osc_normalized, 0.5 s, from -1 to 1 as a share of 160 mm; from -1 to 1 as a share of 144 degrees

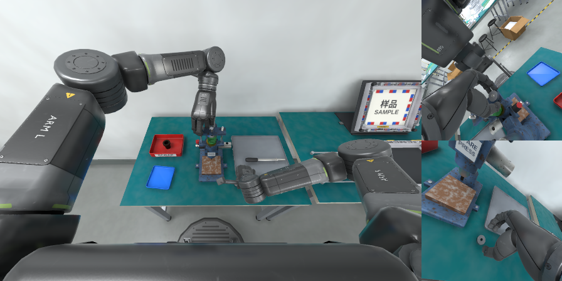R 327 -135 802, 0 0 -100, 99 -17 0, 44, tips 15 17 124, 24 76 126, 6 76 125, -10 40 66, -21 39 59. L 430 36 1055, 0 0 -100, 98 -21 0, 29, tips 17 -24 124, 23 -69 126, 6 -67 125, -10 -42 57, -22 -42 52. Base. Head 0 52. Camera 70 -3 1444, 61 0 -79, 0 -100 0

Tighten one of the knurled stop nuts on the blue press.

[0.000, 0.002, 0.000, 0.000, 0.000, 0.000, 0.08, 0.000, 0.000, 0.000, 0.000, 0.000, 0.000, 0.000, 0.000, 0.000, 0.000, 0.000, 0.000, 0.000, 0.000, 0.000, -0.001, 0.007, 0.000, 0.000, 0.001, 0.428, 0.37, -0.002, -0.008, 0.000, 0.001, 0.002, -0.006, 0.000, 0.000, 0.000, 0.001, 0.007, 0.039, 0.007, 0.014, 0.036, 0.000, 0.000, 0.000, 0.000, 0.000]
